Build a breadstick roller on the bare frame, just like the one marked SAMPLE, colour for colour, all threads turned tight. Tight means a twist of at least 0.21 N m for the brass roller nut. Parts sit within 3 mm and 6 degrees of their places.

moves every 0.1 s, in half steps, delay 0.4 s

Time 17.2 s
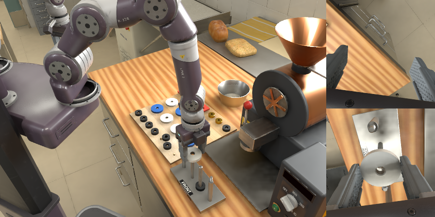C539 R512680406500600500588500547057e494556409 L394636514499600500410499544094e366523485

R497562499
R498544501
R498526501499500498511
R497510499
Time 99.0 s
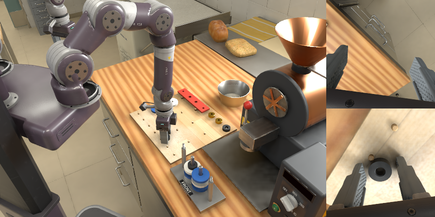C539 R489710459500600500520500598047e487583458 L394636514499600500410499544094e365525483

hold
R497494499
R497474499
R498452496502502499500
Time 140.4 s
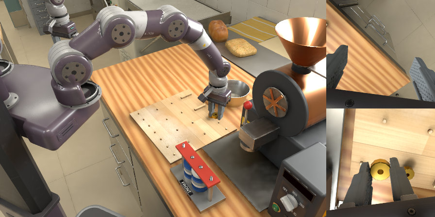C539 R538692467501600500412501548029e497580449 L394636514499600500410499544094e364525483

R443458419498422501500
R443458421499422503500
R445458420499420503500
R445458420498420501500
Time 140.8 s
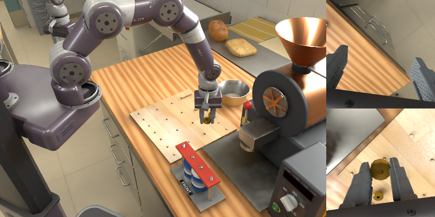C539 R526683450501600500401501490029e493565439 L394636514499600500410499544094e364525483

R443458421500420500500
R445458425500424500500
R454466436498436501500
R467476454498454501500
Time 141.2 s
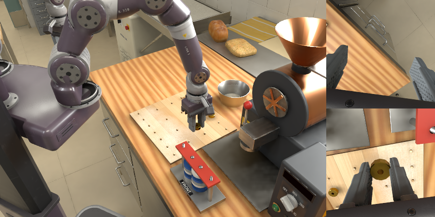C539 R517676435500600500418501443029e488556431 L394636514499600500410499544094e364525483

R483486475499474503500
R494494492
R497498499
hold
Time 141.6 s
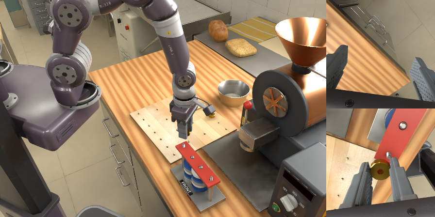C539 R506668419501600500460501409029e480546420 L394636514499600500410499544094e364525483

R497500499
R496516500
R496534500
R496538502
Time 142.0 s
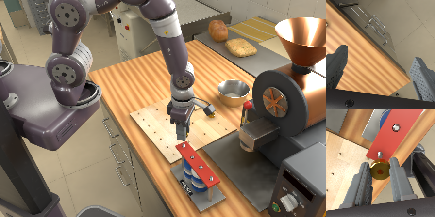C539 R505667418499600500463500407029e480545419 L394636514499600500410499544094e364525483

R498530501
R498518501
R496512500
R496512500
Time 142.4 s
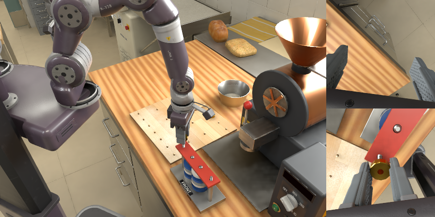C539 R505674418499600500463500407029e483550419 L394636514499600500410499544094e364525483

R497512499
R499506498
hold
hold
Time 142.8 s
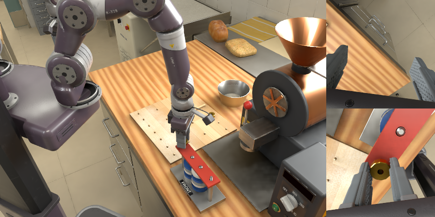C539 R505678419500600500463500407029e485554419 L394636514499600500410499544094e364525483

R497502499499548498500
R498502501499596498500
R498502501500612500500
R498502501500614500500
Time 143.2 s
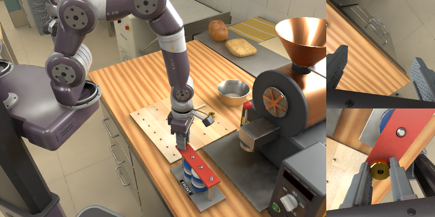C539 R505678419500600500463500407029e486554419 L394636514499600500410499544094e364525483

R500502500498616501500
R500502500500614500500
R500502500500616500500
R499502498500614500500
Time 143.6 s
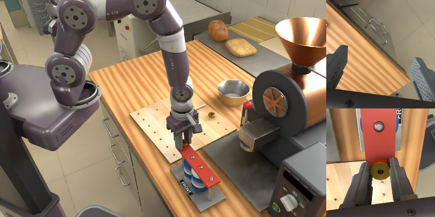C539 R505678419501600500409501459029e486554419 L394636514499600500410499544094e364525483

R499502498500614500500
R499502498498616501500
R499502498498614501500
R499502498500616500500
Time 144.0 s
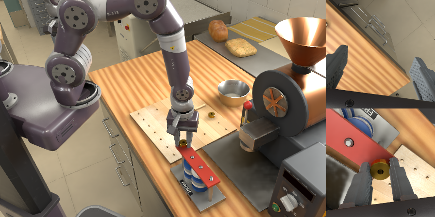C539 R505679419501600500409500542029e486554419 L394636514499600500410499544094e364525483

R499502498500616500500
R499502498500614500500
R499502498499616498500
R499502498497616499500
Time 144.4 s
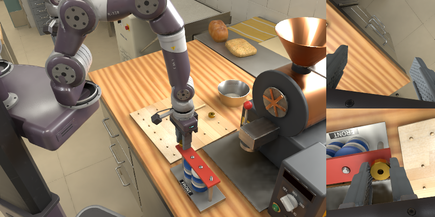C539 R506679419500600500473500596029e486554419 L394636514499600500410499544094e364525483

R499502498498616501500
R499502498500616500500
R497500499500614500500
R497500499500614500500
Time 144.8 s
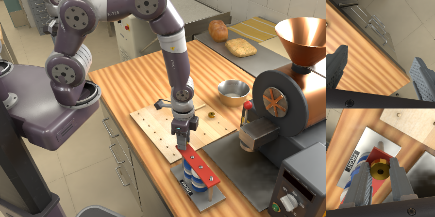C539 R506679418500600500546500589029e486554419 L394636514499600500410499544094e364525483

R497500499497616499500
R497502499498614501500
R497502499500614500500
R497500499499616498500
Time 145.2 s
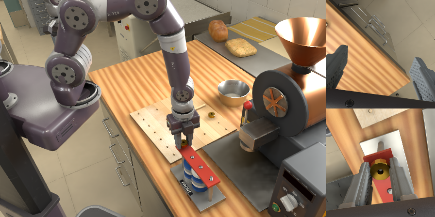C539 R505679418500600500599500513029e486554419 L394636514499600500410499544094e364525483

R497500499497614499500
R497500499500606500500
R497500499500566500500
hold
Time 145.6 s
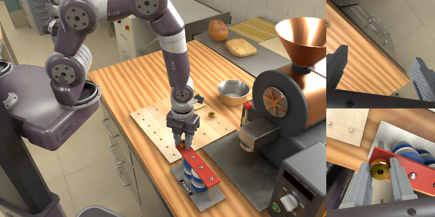C539 R505679418500600500581500441029e487554419 L394636514499600500410499544094e364525483

R497500499500504500500
hold
hold
R497500499500500500510
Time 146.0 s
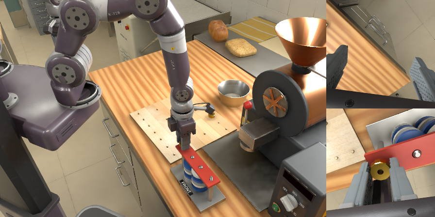C539 R505679418500600500532500405029e487554419 L394636514499600500410499544094e364525483

R497500499500500500508
hold
hold
R497498499499492498500
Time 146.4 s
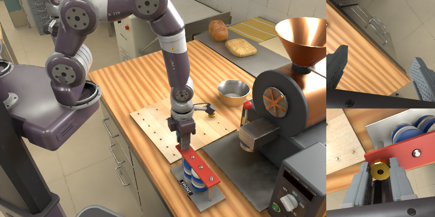C539 R505679418500600500532500405038e487554419 L394636514499600500410499544094e364525483

R498496501500450500500
R500496500500406500500
R500496500500386500500
R497498499502382499500
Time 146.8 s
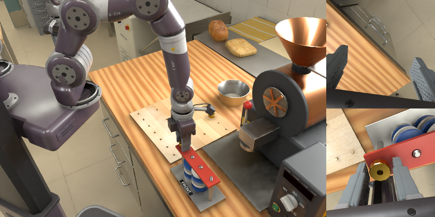C539 R505679418500600500534500406037e487555419 L394636514499600500410499544094e364525483

R497498499502382499500
R497498499500382500500
R498498501500382500500
R498498501500382500500
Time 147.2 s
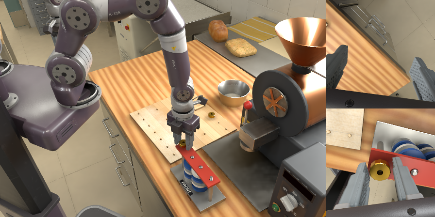C539 R505679418500600500590500457037e487554419 L394636514499600500410499544094e364525483

R497498499501382502500e495502498 Le500498500
R496498500501382502500
R496498500502382499500
R497498499502382499500
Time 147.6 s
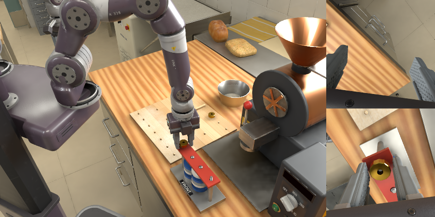C539 R506679418500600500595500532037e487554419 L394636514499600500410499544094e364525483

R497498499500384500500
R497498499500382500500
R498498501500382500500
R497498499500382500500
